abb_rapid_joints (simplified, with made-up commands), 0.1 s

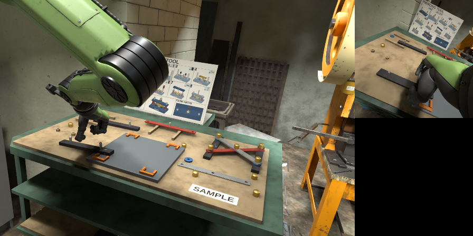R joints -44 51 130 -55 83, 293 -320 67, 9 17 -98, 84 -55 -2, 22, tips 17 21 106, 17 73 108, 6 44 74, -10 40 66. Torso joints 831. Base. Camera -485 -413 427, 92 -22 -34, -19 -98 10
MoveAbsJ [-44.5,50.5,130.3,-54.9,82.9], v10, fine, tool0;
g_MoveTo 22.4;
Set_thumb [16.7,20.8,106.0];
Set_index [16.6,72.8,107.8];
Set_middle [6.4,43.7,74.4];
Set_ring [-10.1,40.4,66.1];
Set_torso [830.7];
Set_base [0.0,0.0,0.0];

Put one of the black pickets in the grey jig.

MoveAbsJ [-41.4,44.0,125.4,-50.6,76.7], v300, fine, tool0;
g_MoveTo 22.2;
Set_thumb [16.6,20.7,106.0];
Set_index [17.0,72.9,107.2];
Set_middle [6.4,43.7,74.5];
Set_ring [-9.5,39.9,66.5];
